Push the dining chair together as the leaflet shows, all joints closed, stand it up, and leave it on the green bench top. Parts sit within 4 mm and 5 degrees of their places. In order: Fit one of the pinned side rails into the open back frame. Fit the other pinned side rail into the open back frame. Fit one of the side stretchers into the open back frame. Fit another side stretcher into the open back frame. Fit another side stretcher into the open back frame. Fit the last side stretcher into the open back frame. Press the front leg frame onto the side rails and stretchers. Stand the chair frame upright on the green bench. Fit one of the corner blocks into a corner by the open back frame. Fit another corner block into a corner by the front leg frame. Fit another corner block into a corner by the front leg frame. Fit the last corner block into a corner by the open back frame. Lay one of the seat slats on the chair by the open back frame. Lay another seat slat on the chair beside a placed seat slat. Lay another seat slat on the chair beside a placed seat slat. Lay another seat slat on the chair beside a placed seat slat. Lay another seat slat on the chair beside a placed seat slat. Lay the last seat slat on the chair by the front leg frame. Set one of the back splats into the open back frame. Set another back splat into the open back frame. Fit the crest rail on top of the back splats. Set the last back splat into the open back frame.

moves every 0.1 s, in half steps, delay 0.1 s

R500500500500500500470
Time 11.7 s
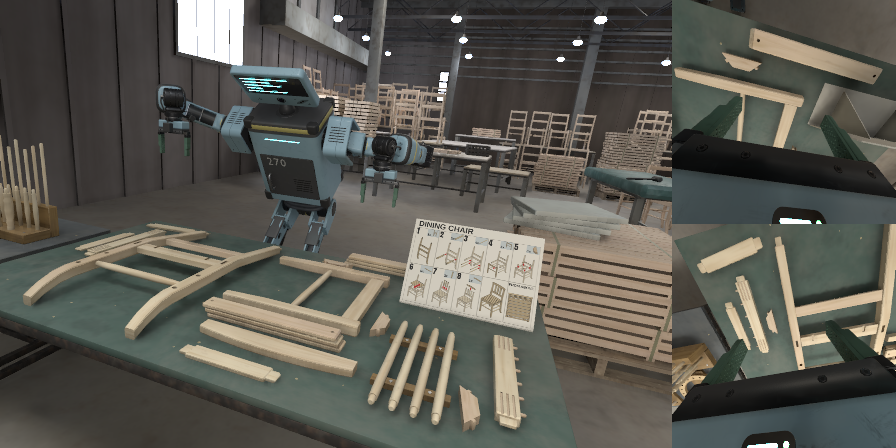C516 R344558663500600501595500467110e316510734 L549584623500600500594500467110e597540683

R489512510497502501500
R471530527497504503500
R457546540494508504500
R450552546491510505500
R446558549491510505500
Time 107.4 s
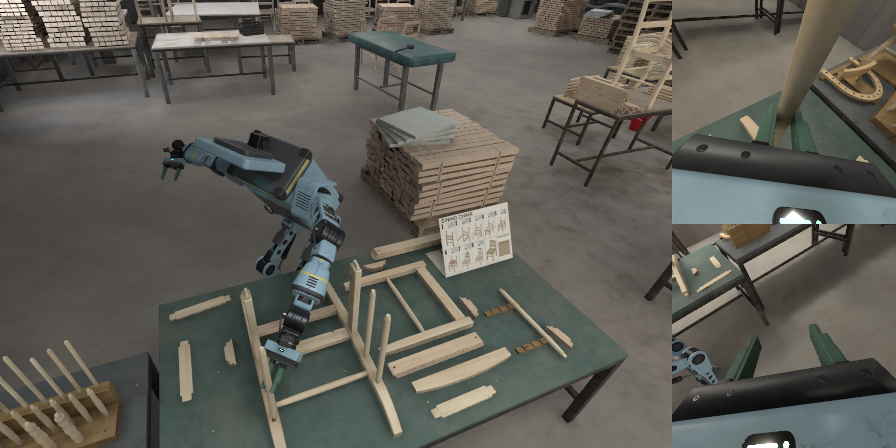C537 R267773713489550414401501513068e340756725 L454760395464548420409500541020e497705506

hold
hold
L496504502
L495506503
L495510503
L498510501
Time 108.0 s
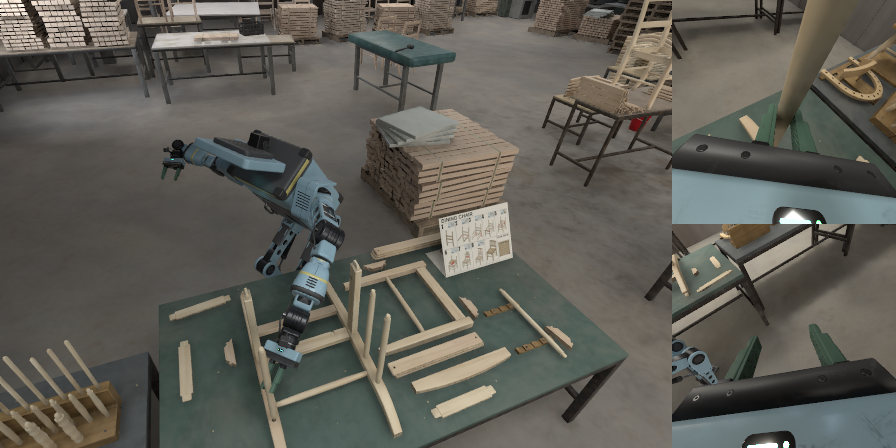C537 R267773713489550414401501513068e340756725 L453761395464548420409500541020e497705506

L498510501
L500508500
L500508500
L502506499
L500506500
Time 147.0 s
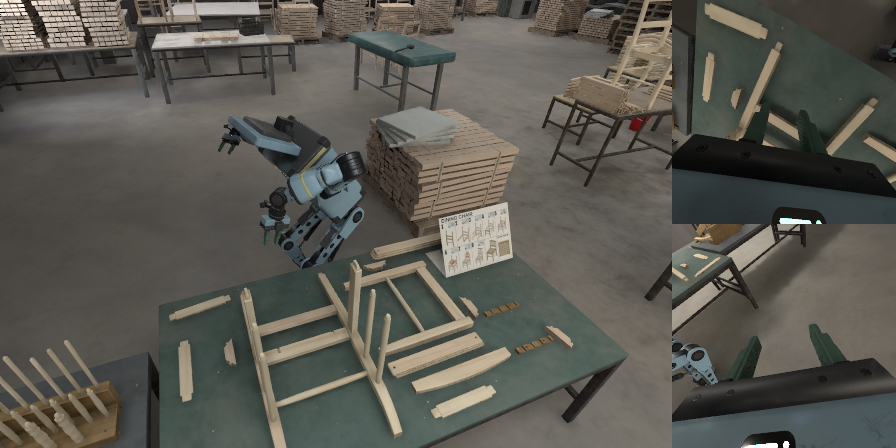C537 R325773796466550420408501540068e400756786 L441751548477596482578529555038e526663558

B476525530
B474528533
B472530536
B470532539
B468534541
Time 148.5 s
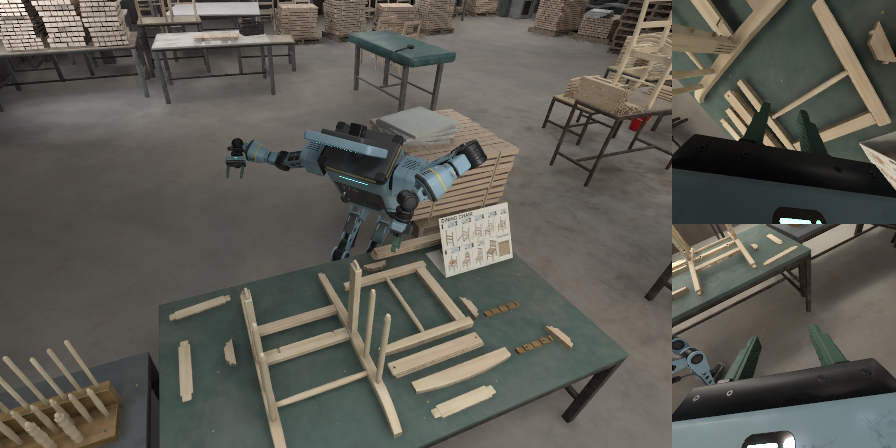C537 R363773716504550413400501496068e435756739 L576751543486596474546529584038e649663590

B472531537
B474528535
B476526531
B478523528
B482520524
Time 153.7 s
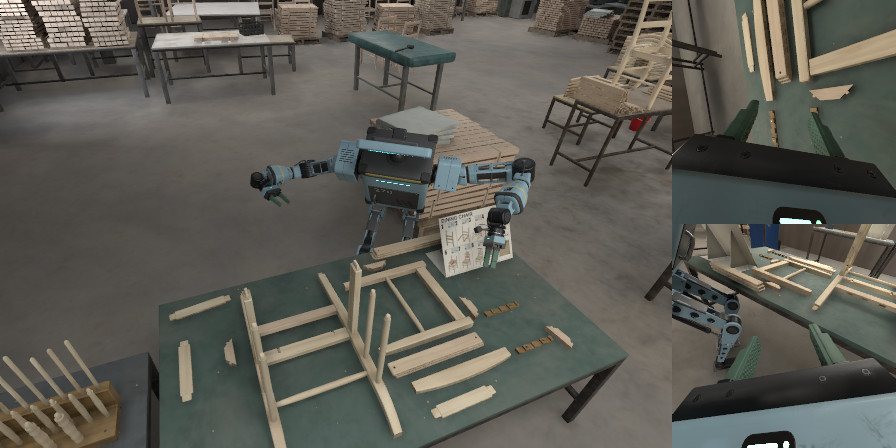C537 R441782667579532447458465416068e464763735 L665767533480573434500567574068e720705629

R570502471486466507500e490486498 L494518501485484516500
R570502471484464508500 L491520500487482515500
R570502471484464508500 L486524502491480518500
R572502470486466507500 L481528502492478521500
R572502470486466507500 L475534503496476524500
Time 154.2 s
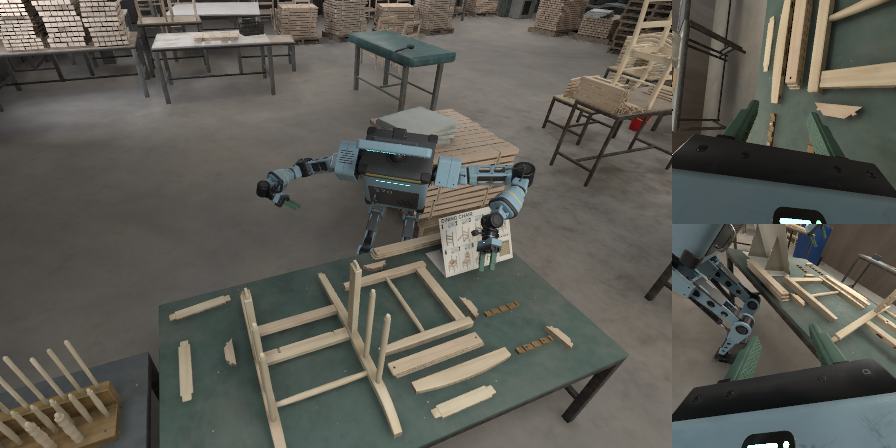C537 R460782659590531471490450414068e461762731 L663773533481561423477573564068e722714629

R570504471485466510500 L468538502500476527500
R570504471485464510500 L460544499507478528500
R572504470484464508500 L453548494512480530500
R569504469484466508500 L447552487518486529500
R569504467484466508500 L445552482523492529500
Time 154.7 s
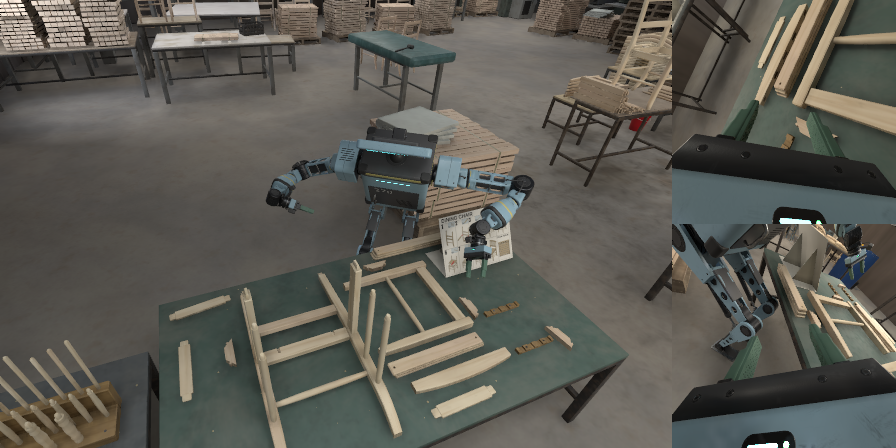C537 R480783650593536497522439424068e455762723 L652784533481560422447560559068e720730619

R569504467486466507500 L442550472524500526500
R569504469486466507500e472498438 L443548465525506524500
R566504471485468510500e481508432 L445544460524512522500
R561504471485468510500e488518428 L451538459522514518500
R562506468486468507500e495532420 L455534457521514516500
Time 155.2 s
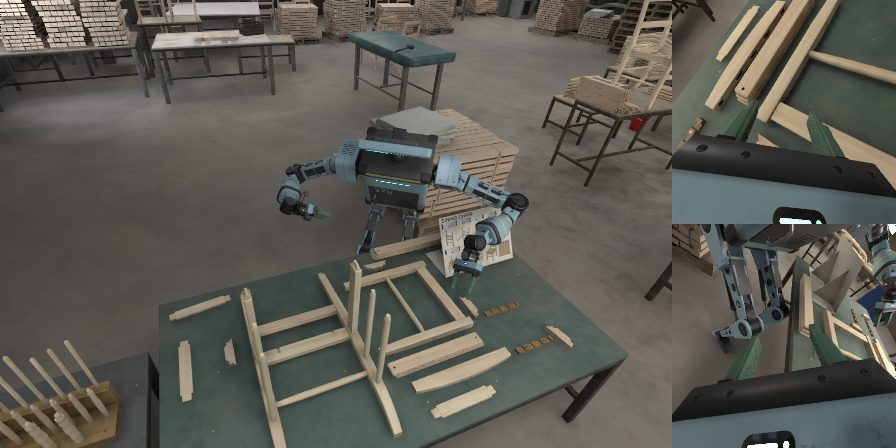C537 R498784642587544521548432444068e448762705 L637797524464570438439532572068e712746608

R564508467486468507500e505544413 L459530455518516514500
R566506466484466508500e515550406 L462528454517518512500
R566504466484466508500e518538403 L466526452514518511500
R564506467484466508500e516522399 L468524451513518509500
R562508468484466508500e516510399 L470524452513518509500
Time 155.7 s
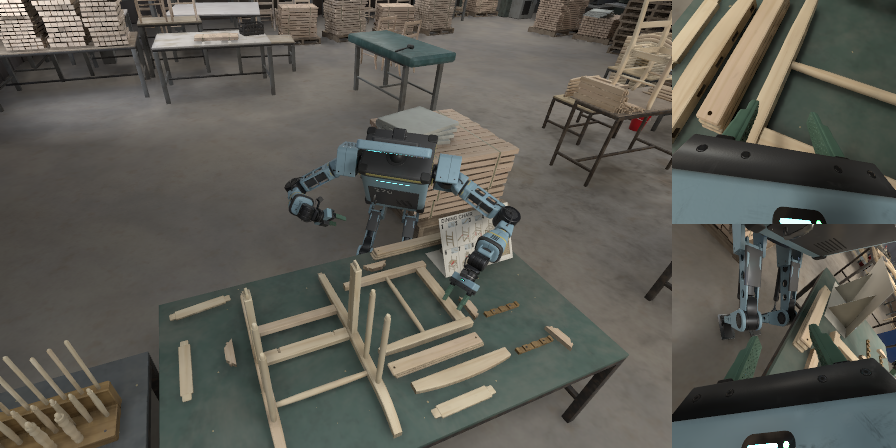C537 R515786634574554540566430473068e451772680 L627805512448574457448513585068e699755595

R562508468484464508500e520502397 L473520453511516508500
R560508469486466509500e524494398 L476518454507516505500
R558508468486466509500e528488400 L479516457506514504500
R558510468484466508500e533482402 L479516457508514503500
R558510468484466508500e536474403 L488510470505510502500
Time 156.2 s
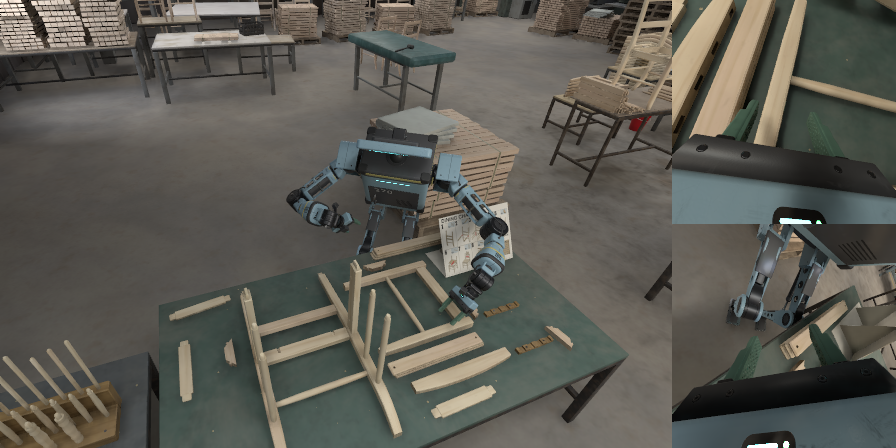C537 R531789625553566554575434506068e458770652 L620810499438573473461502592068e681760584

R555510467484466508500e544478408 L495506489
R553508468484464508500e557488415 L504502498
R554510470484464508500e566494424
R552512469484466508500
R549512468486466507500
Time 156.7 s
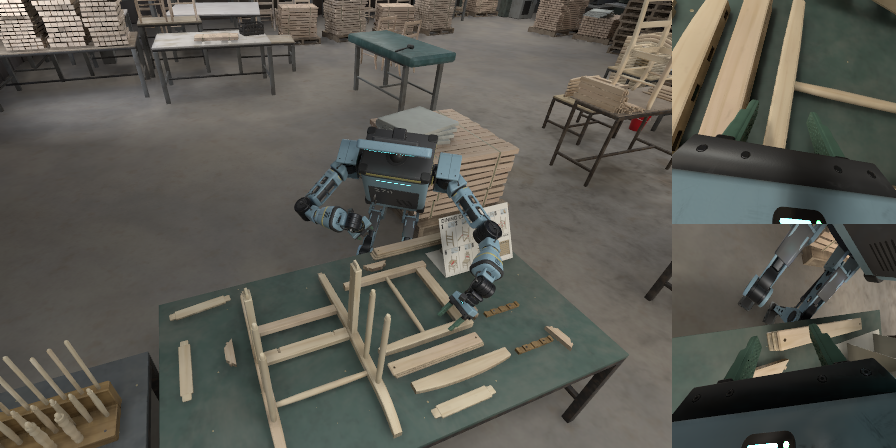C537 R546791616529577557572443540068e474766630 L619811497436573476464500593068e678760582

R549510468486466507500
R549512468484466508500
R545512469484466508500
R543514470484464508500
R541514469485464510500
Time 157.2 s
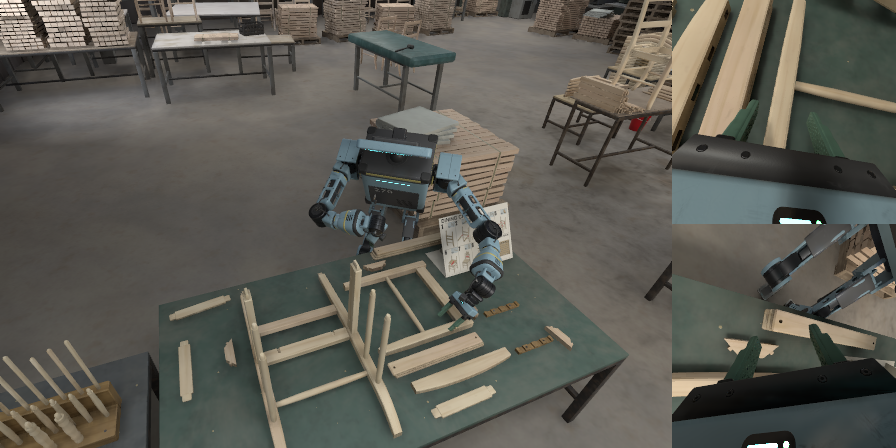C537 R559795607505586551558455568068e493763616 L619811497437573476464500593068e678760582

R541514469484464508500
R539514470484466508500
R537514471484466508500
R535516472484464508500
R533516471484464508500
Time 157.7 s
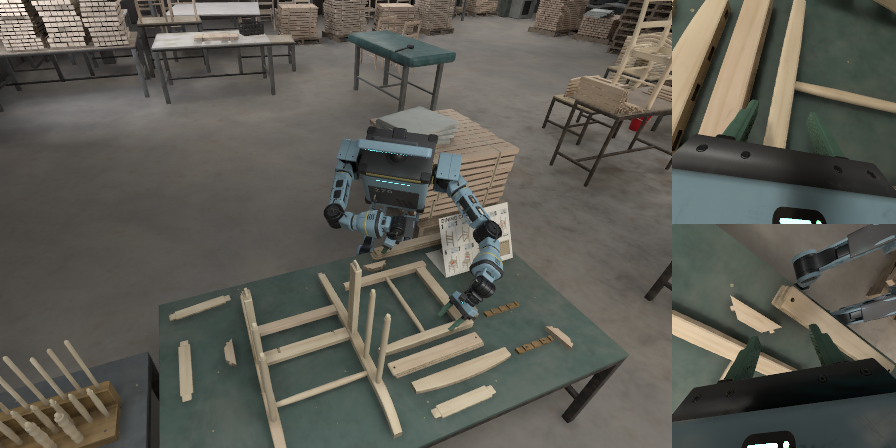C537 R569799599484592536534471589068e510757609 L619811497437573476464500593068e678760582

R531516472484466508500
R529518473486466507500
R526518476486464507500
R526518476484464508500
R525518477484466508500
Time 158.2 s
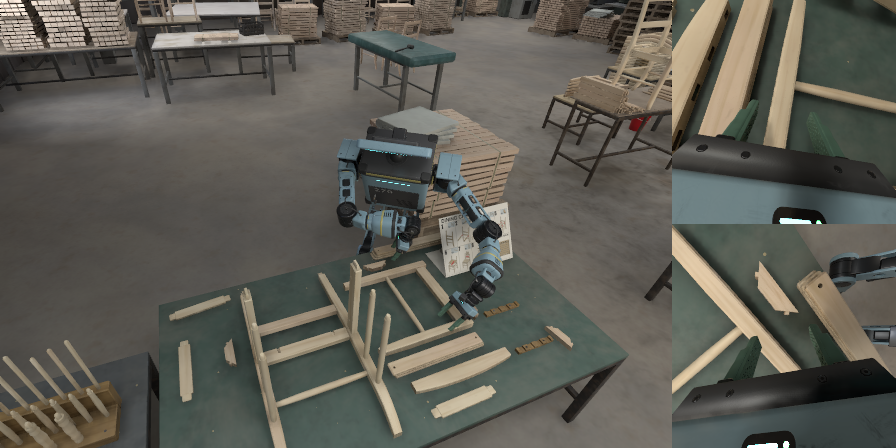C537 R577803592468593516504485599068e522753606 L619811497437573476464500593068e678760582

R520518477486466507500
R516518479487468506500
R514520482488468508500
R512520483487470506500
R512520483487474506500
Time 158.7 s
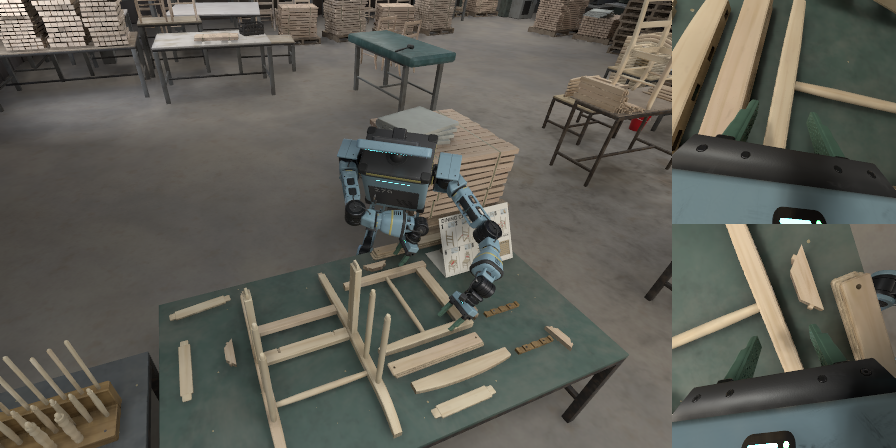C537 R582808587460591493474496596068e529750606 L619811497437573476464500593068e678760582

R508514489493482503500
hold
hold
R496516500 L495514498
R494532501 L489530496
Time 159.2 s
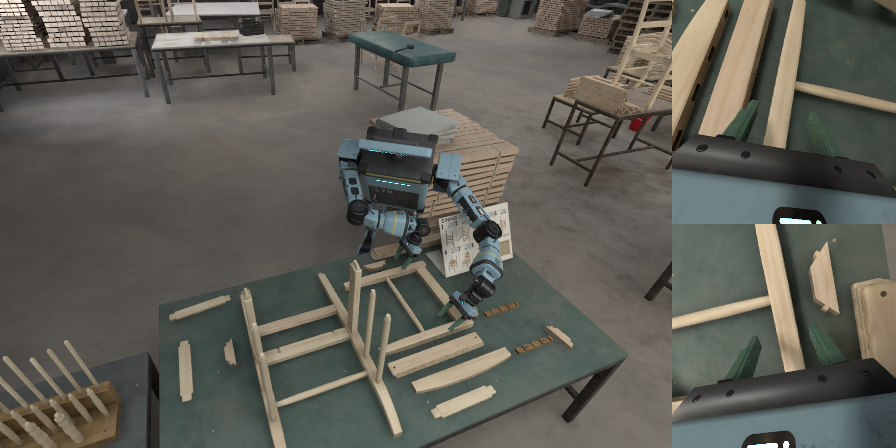C537 R583811585459590484464500593068e530751606 L619811497437573476464500593068e677761582

R491542500498500501500 L486538494
R492542497 L486538494498498501500
R492540497 L487536495
R492536497 L489534496
R493536499 L488532494
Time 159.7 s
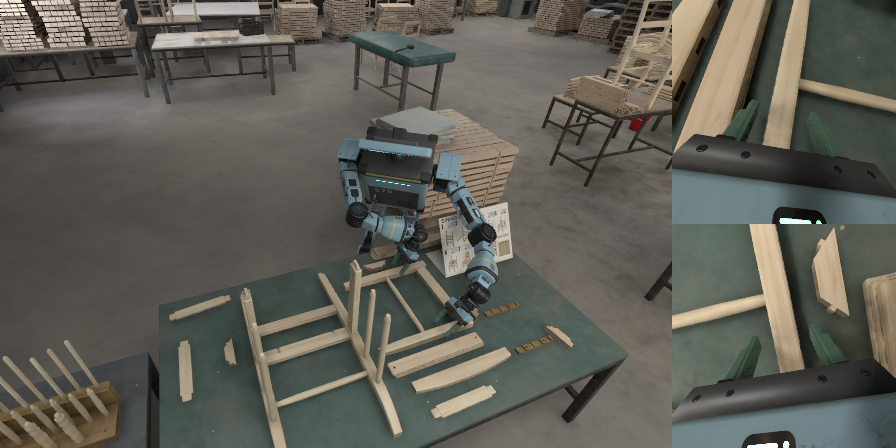C537 R581822584459590484464500593068e530756608 L615821495436573475463500593068e671765581

R492534497 L489532496
R494528496 L489526496
R495522498 L492522497
R497514499 L496512497
hold
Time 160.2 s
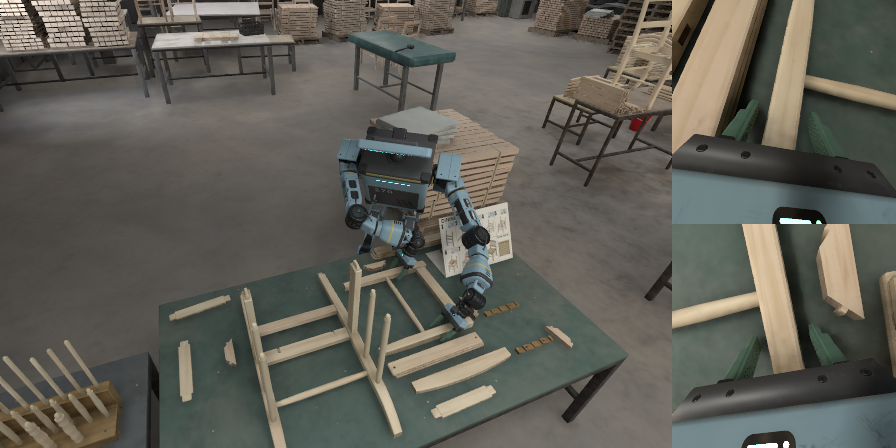C537 R579829584459590484464500593068e529759609 L613828494436573475464501593068e665767580

hold
R500500500500498500460 L500500500500500500460
R500500500500498500460 L500500500500500500460
R500500500500500500460 L500500500500500500460
R500498500500500500460 L500500500500500500460
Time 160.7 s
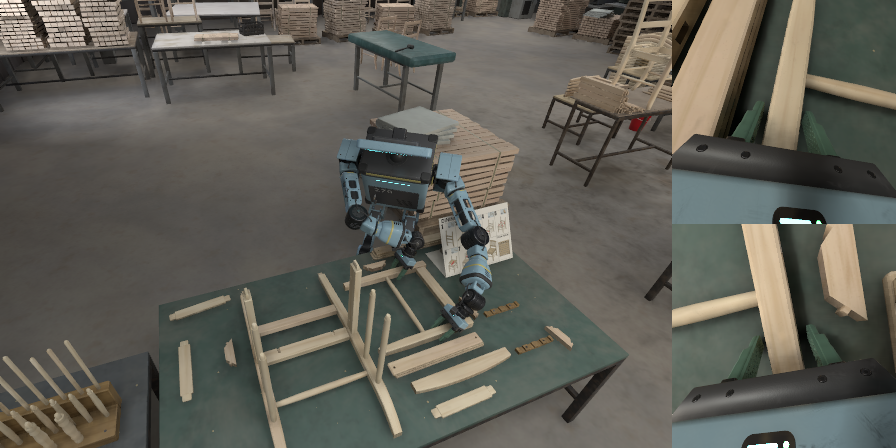C537 R579830584459590483463500593047e529759609 L613828494436573475463501593040e665767580

R500498500500500500460 L498500501500500500490
L498500501500500500490
L498500501499500498490
hold
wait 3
R500498500499500498524 L498500501499500498524
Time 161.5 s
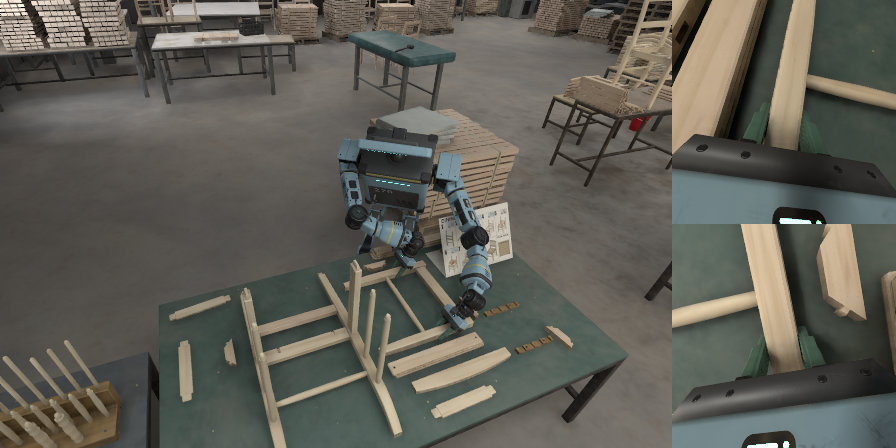C537 R579830584459590484464499593038e529759609 L613828494436573475464500593038e664767580

hold
hold
hold
L502500499
R500502500
hold
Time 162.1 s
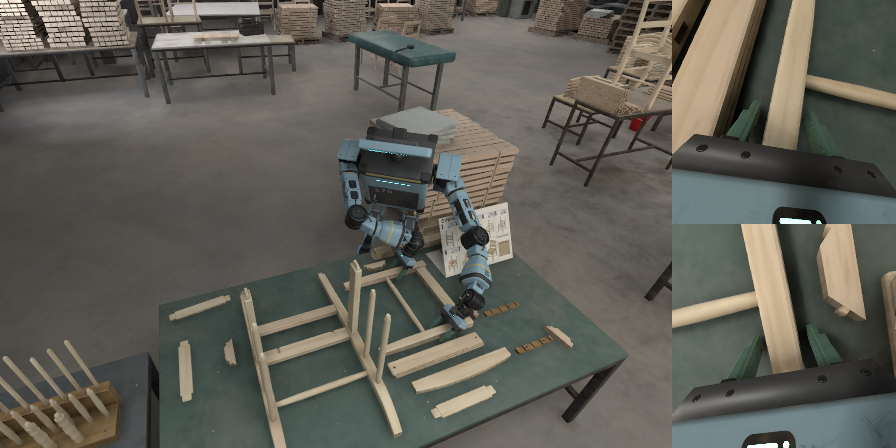C537 R579829584460590484464500593062e529759609 L613828494437573475464500593062e665767580

hold
R503494501 L504494500
R508484503 L512486503
R513470505 L525474510
R521456508 L536460516
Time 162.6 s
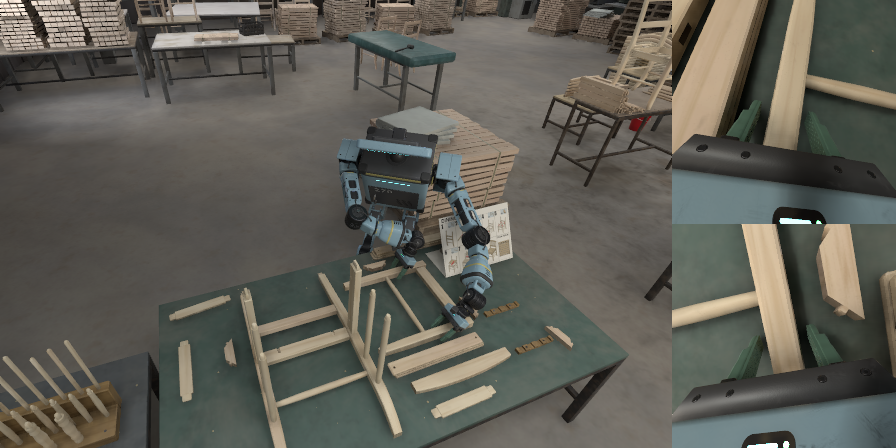C537 R580827584460590484464500593062e530758609 L614826495437573475464501593062e669766581

R519460507 L534462515
R511480504e506508504 L517480507
Re498528510
R501494502e500528509 L503490501500500500506
R512472506e508514507 L518456509
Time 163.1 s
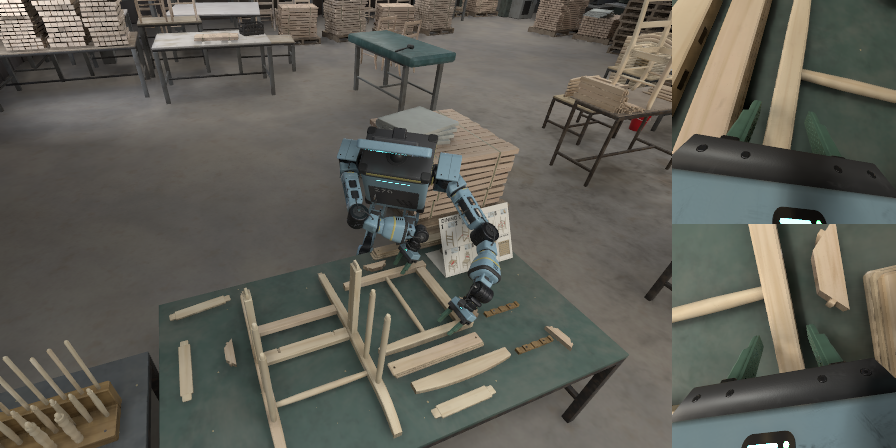C537 R583821585460590484464500593062e531760610 L620820497437573475464500593062e677764583

R520458508e514500502 L530422517497498499500
R514472506 L527402516496498495500
L516400510496498495500
R499500498 L511398499496498497500
L505408496
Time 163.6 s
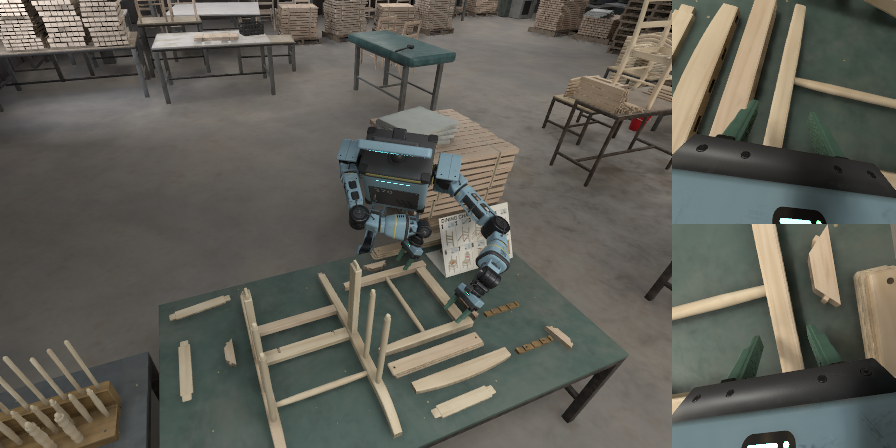C537 R586815586460590484464500593062e533760610 L625798500439574471462505592068e690754586

L489428492504504505500
L475454490508506507500
L480478492
hold
hold
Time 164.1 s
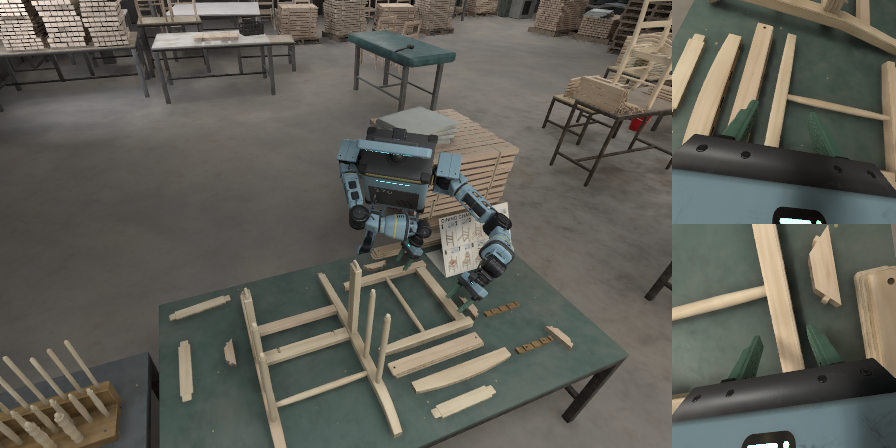C537 R586815586460590484464500593062e533760610 L622784498437573475464501593068e686750583

hold
hold
hold
L498502501
L496510500500502500500
L492522502501504502500e496496497
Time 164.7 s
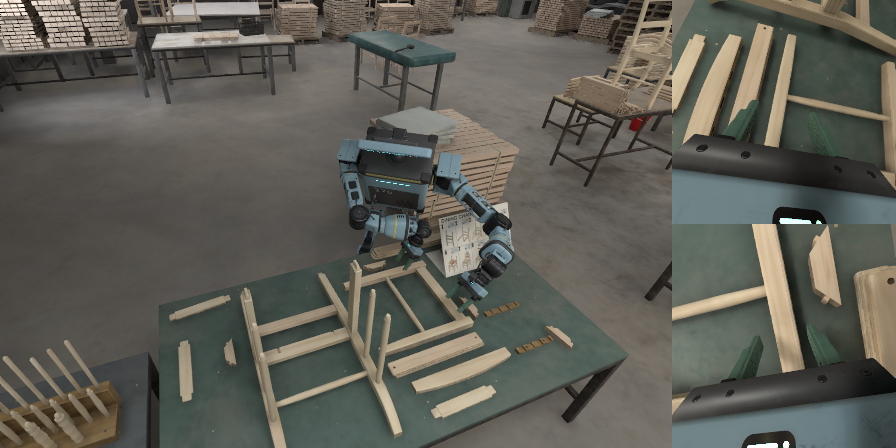C537 R586815586460590484464500593062e533760610 L622785498437573475464501593068e686750583

L490534503e500488496
L492542502e500488496
L496548500e498492496
L502548499e497492495
L506544499e498492496
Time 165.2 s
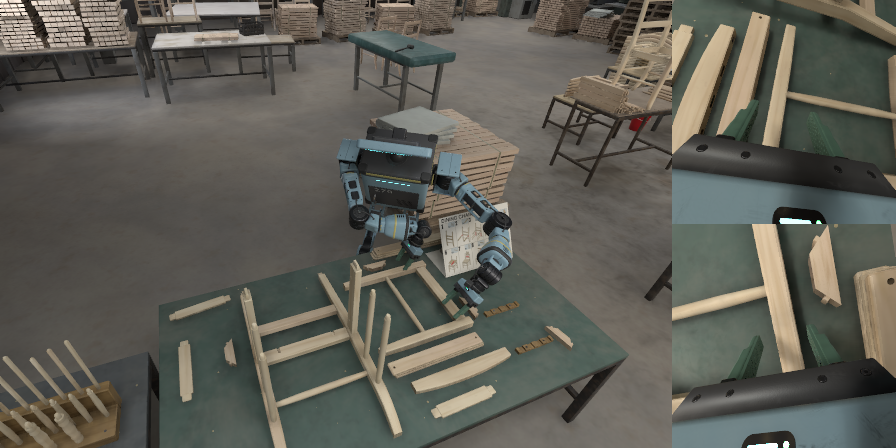C537 R586815586460590484464500593062e533760610 L621796498436573476465500594068e686748582

L510536497500498500500e499492498
L508524498e501492497
L506512499499498498500e502498499
L502504499
hold
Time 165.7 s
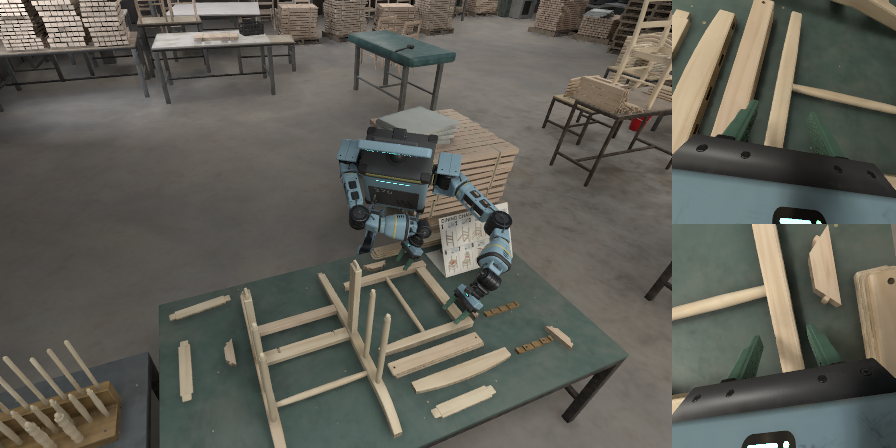C537 R586815586460590484464500593062e533760610 L622802498436573475464500593068e686747582

hold
hold
R496488500500500500506 L495516498
R492478497e491480491 L487534495503500501500
R488478493e487472486 L482544495
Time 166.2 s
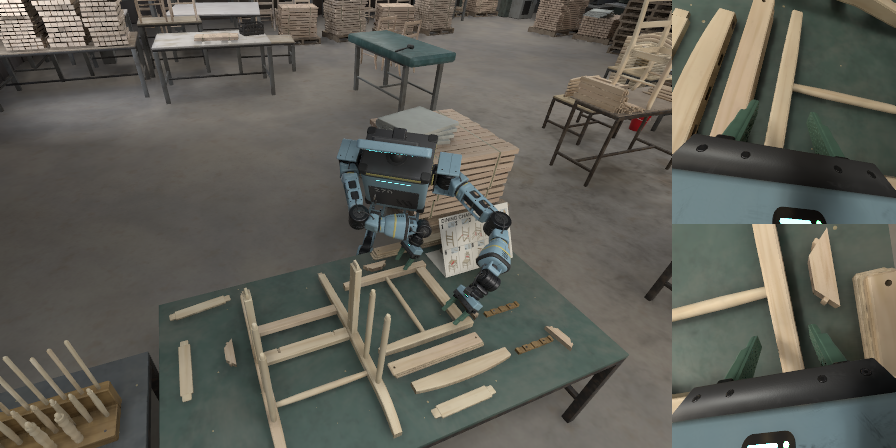C537 R585813586460590484464500593068e532758609 L621805498436573476464500593068e684749581

R484486490e486476489 L484542494
R488492494 L491526495
L496508497
hold
hold
R497516499e501494497 L495514498
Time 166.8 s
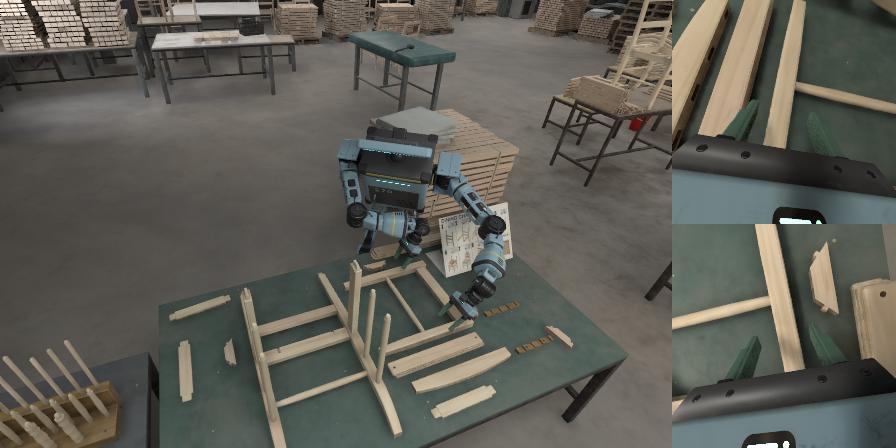C537 R583811585460590484464500593068e530755608 L619811497436573476464499593068e680752580

R495534498e500492496 L491528495499500498500
R492542497 L487538495
R491542500 L488540494497500499500
R491540500500502500500 L487538495
R492538497 L489534496
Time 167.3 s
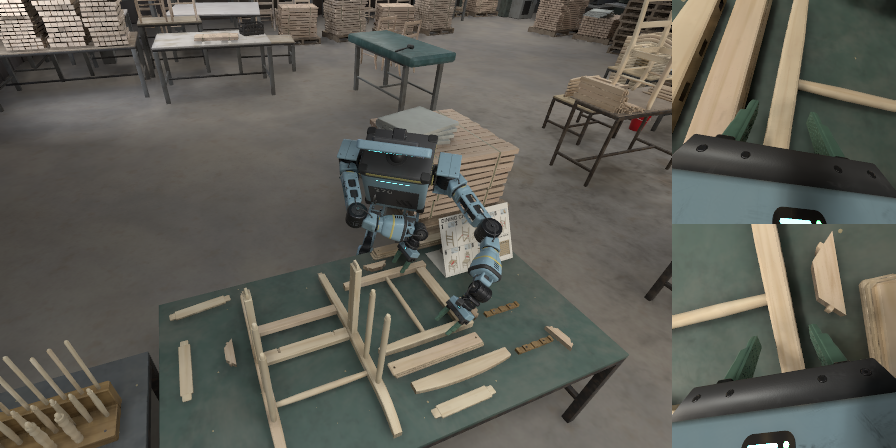C537 R581820585459590484464500593068e529757608 L616819496437573475464501593068e674757579

R492536497 L488530494
R492534497 L489530496
R494530496 L490528498
R495524498 L492522497
R497512499 L495512498
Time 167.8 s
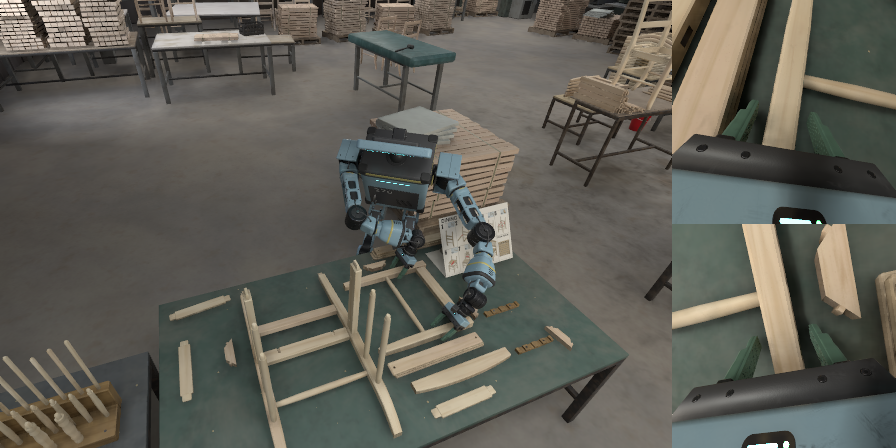C537 R580829584459590484464500593068e529761610 L613827495437573475464501593068e667761578

hold
R500500500
R500500500500500500460 L502500499500500500460
R500500500501500502460 L500500500500500500460
R500500500501500502460 L500500500500500500460
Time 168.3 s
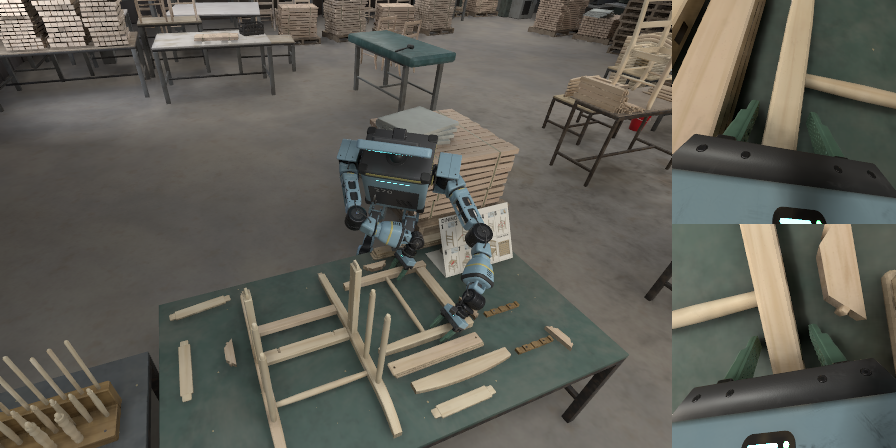C537 R579830584459590484464500593054e529761610 L613828494437573475464501593053e667761578

R500500500500500500460 L500500500500500500460
R499500498497500499490 L499500503500500500490
R499500498497500499490 L498500501500500500490
R499500498498500501490 L498500501499500498490
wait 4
R499494498 L500494500
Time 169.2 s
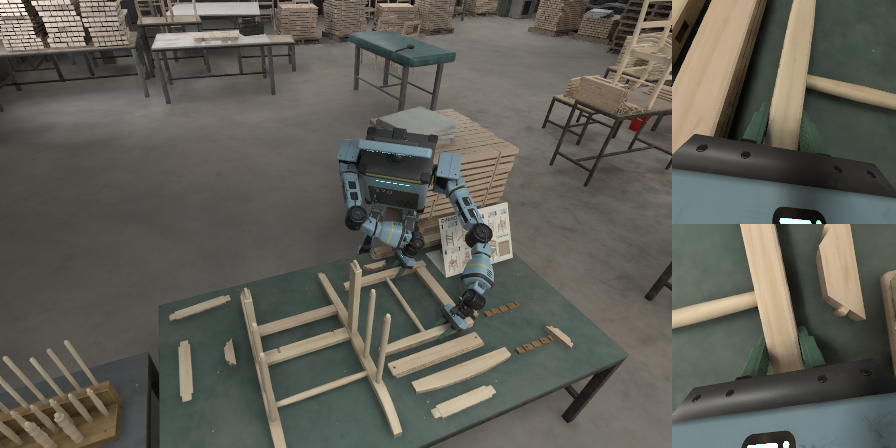C537 R579830584459590485464499593038e529761610 L613828494437573475463500593038e667761577

R501480497e497504512 L499478498e498488505
R500460496e496504524 L499458498497500499500e495474507
R501446497e500496527 L497444499e495464507
R500448500e500492524 L498448501e497466508
R503450501e502490523 L499456503498502501500e495468507
